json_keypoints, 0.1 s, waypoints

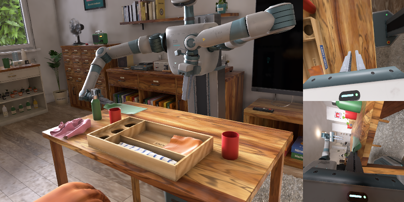R 437 -386 16, 0 100 -9, 0 -9 -100, 2. L 439 170 130, 1 -17 -98, -100 0 -1, 16. Base. Camera 1425 802 460, -73 -63 -28, -64 77 -6
{"right": {"points": [437.2, -505.8, 26.0, 436.6, -385.3, 26.9, 436.6, -387.2, 4.7]}, "left": {"points": [437.6, 190.8, 248.6, 420.7, 170.1, 130.2, 456.7, 170.2, 130.6]}, "base": [0.0, 0.0, 0.000]}

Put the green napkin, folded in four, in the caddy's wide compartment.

{"right": {"points": [437.6, -497.8, 55.9, 437.2, -377.8, 45.6, 437.3, -381.2, 25.8]}, "left": {"points": [436.8, 190.1, 248.9, 419.8, 170.2, 130.4, 455.8, 170.2, 130.7]}, "base": [0.1, 0.1, 0.000]}
